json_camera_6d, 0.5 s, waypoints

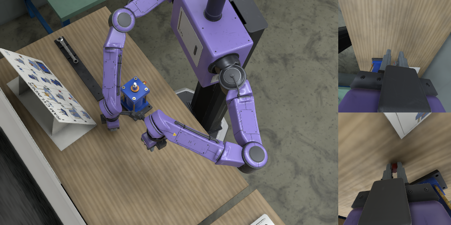R -248 61 1783, -9 41 91, -22 -90 38, 17. L -55 123 1509, -9 41 91, -83 47 -30, 22. Base. Camera 1688, 9 -41 -91
{"right": {"position": [-0.248, 0.061, 1.783], "rotation": [-0.972, 0.167, -0.168, -0.220, -0.898, 0.381], "gripper": 0.017}, "left": {"position": [-0.055, 0.123, 1.509], "rotation": [0.549, 0.780, -0.299, -0.831, 0.472, -0.295], "gripper": 0.022}, "base": [0.000, 0.000, 0.000]}

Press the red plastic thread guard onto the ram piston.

{"right": {"position": [-0.228, 0.008, 1.708], "rotation": [-0.972, 0.166, -0.168, -0.219, -0.898, 0.382], "gripper": 0.000}, "left": {"position": [-0.055, 0.123, 1.509], "rotation": [0.549, 0.780, -0.300, -0.831, 0.471, -0.296], "gripper": 0.022}, "base": [0.000, 0.000, 0.000]}
